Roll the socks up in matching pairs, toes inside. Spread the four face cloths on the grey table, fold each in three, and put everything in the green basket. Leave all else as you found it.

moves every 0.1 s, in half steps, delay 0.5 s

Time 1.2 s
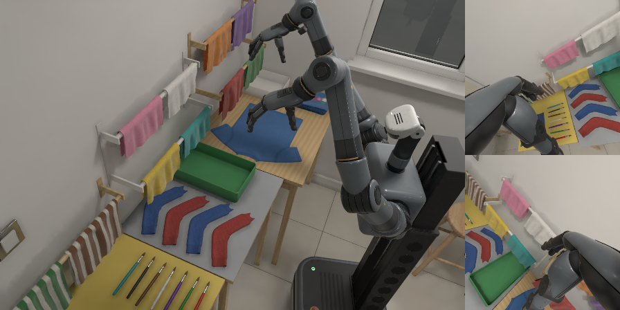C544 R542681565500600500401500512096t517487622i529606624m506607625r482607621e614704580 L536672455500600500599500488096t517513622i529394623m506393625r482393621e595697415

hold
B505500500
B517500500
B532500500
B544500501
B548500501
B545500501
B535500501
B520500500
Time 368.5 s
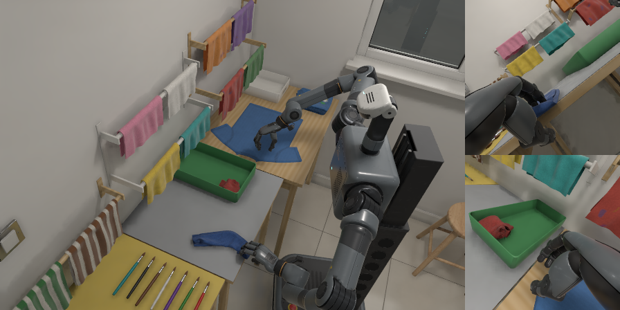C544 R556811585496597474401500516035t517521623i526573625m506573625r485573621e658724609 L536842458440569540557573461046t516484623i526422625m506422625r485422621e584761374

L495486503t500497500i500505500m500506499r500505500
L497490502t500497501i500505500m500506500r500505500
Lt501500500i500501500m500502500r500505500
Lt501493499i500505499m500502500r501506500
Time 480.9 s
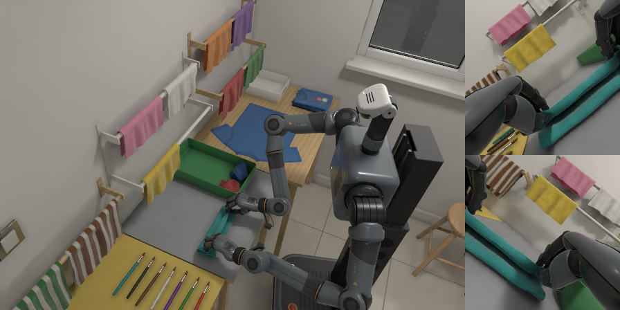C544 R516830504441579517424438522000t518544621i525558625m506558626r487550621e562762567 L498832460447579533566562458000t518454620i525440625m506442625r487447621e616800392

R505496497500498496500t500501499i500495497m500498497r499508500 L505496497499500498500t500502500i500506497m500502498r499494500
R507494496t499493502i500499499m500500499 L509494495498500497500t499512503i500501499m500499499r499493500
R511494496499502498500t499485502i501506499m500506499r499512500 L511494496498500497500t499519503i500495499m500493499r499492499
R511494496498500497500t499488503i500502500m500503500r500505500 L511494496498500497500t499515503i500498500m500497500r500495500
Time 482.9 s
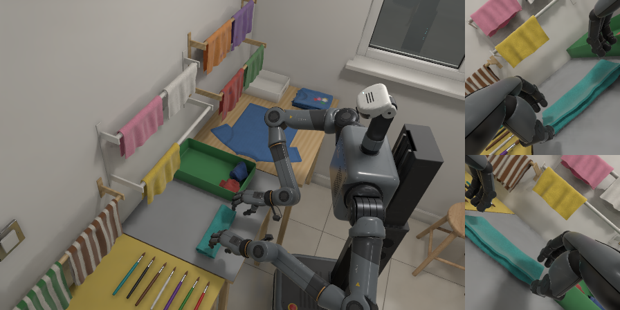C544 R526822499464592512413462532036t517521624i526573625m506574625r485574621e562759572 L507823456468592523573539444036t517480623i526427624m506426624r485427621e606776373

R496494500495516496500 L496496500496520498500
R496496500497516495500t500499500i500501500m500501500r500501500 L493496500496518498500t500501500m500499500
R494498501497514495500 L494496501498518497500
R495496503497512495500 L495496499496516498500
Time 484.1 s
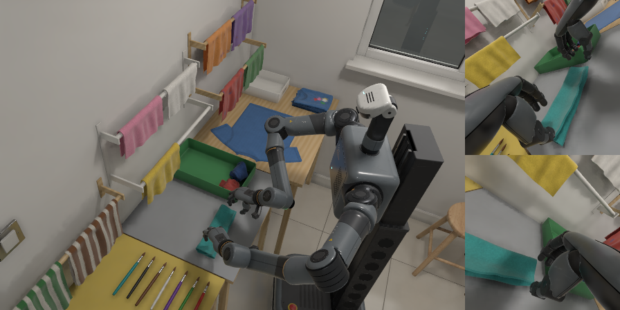C544 R522820500484598513430479568041t516518624i526576625m506576625r485576621e563766566 L501821455487595527537530412042t516483623i526424624m506424624r485424621e571727379

R487496505489528497500e498494497 L490504503496534500500e471516530
R487496505487528498500t500499500e499496498 L489506504496534500500e471524530
R487496505486528496500r500501500e499498498 L487506505497532499500e473528529
R485496506488528495500 L489508504497532499500t500501500e472530532
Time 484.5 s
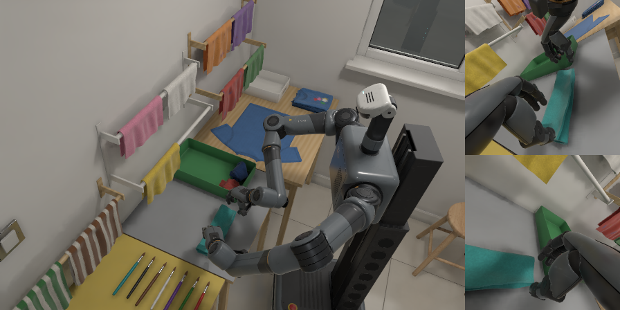C544 R519819501493599510446488583043t516517624i526577625m506577625r485577621e559760562 L499820455496597523512524404043t516483623i526423624m506423624r485423621e561723389

R488496507488528495500e497494499 L489510504497534502500e472534532
R490496506489528497500i500501500e496482500 L489510504497534502500e475538533
R490496506489528497500m500501500e494476501 L490512503496534500500e474536536
R491498505488528495500e495476503 L493514504496534500500e477534541
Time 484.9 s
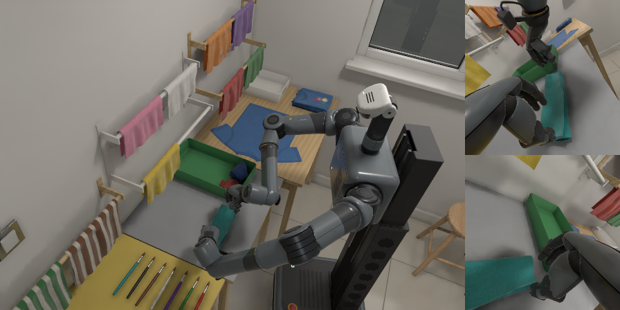C544 R517818502496600502463497593044t516516624i526577625m506577625r485577621e559759562 L497821456501598521490521403043t516483623i526423624m506423624r485423621e555728395

R491498505486528496500e495478503 L495512503497534499500e480536542
R493498504487528498500e496478505 L495512503497532499500e484536544
R499498503492520498500e496482500 L497514502497522502500
R501500502e496486498 L501516502498510501500
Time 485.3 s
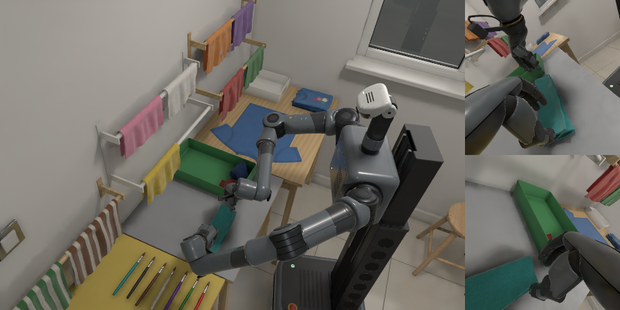C544 R515817503499600493484506598045t516516624i526578625m506578625r485578621e558756561 L495824456506598518465518408044t516484623i526423624m506423624r485423621e549736403

R500502500e496484498 L502518499
R499504498e496484498 L502520499
R500504500e498488501 L500522500
R501506502 L498524501
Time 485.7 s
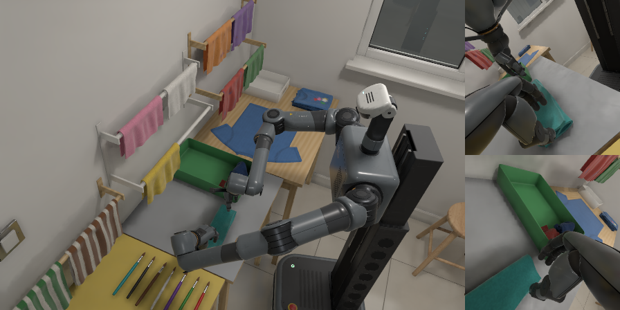C544 R513817503499599485503515599045t516516624i526578625m506578625r485578621e557752562 L494827457509599514445516418044t516484623i526423624m506423624r485423621e545743411

R501508502 L500526500
R500508500 L503526501
R500504500 L500518500
R500502500
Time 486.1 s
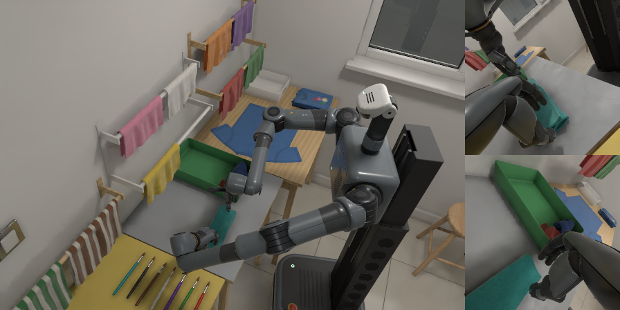C544 R513818503499599485503515599045t516516624i526578625m506578625r485578621e557749562 L494831457509599513444516419044t516484623i526423624m506423624r485423621e545746413

hold
hold
L499504498t500500501r500501500
L497504495502500499500t500497500i500501500r500505500
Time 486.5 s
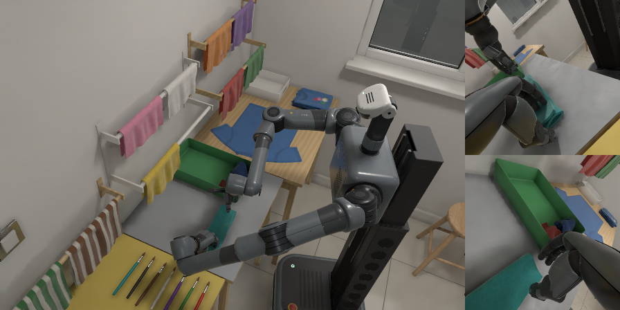C544 R513819503499599485503515599045t516516624i526578625m506578625r485578621e557749561 L494836457509599514444516419044t517483623i526423624m506423624r485423621e545751415

L496506493t501487498i499507499m500504499
L496506493502500499500t501481496i499511499m500506499r500505500
L497506495503500498500t502474493i499516497m500509498r500503500
L497502495t502474491i499517496m500510498r500504500
L500502496502500499500i499514496m500510498r500505500
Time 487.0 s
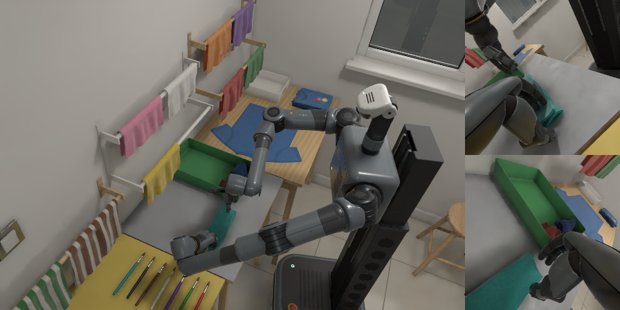C544 R513819503499599485503515599045t516516624i526578625m506578625r485578621e557750561 L494836457509599514444516419043t517482623i526423624m506423624r485423621e545751415

L497504495t501491497i499510498m500508499r501506500
L497504495501500497500t501494499i499509499r500505500
L497504495m500506499r500505500
L498504497502500499500t500494499m500506499r500505500
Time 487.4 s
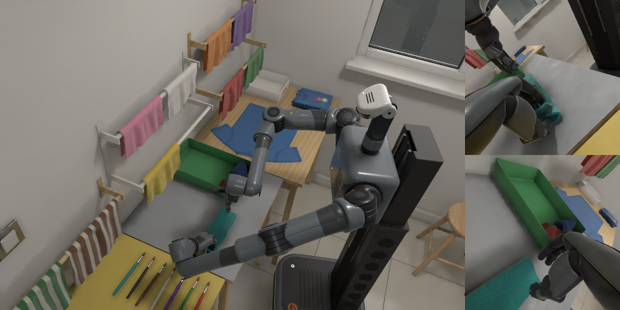C544 R513819503499599485503515599045t516516624i526578625m506578625r485578621e557750561 L493837456510598516444519419014t518461619i525434623m506429623r485429621e545754416

L498506497t500493498i499510497m500507499r500505500
L500506496m500507499
L499506494t501489496i499512496m500508498
Lt502483493i499516495m500510497r500503499
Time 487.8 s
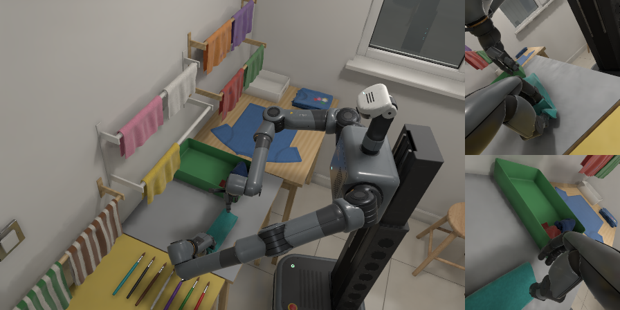C544 R513819503499599485503515599045t516516624i526578625m506578625r485578621e557749561 L492836455512598517445521419005t519457619i525437624m506434623r486435621e545756417

L498506497496500500500t502482492
Li499517494m500511496
Lt502482491i499518493m500512496r500503500
L500508496t502481491
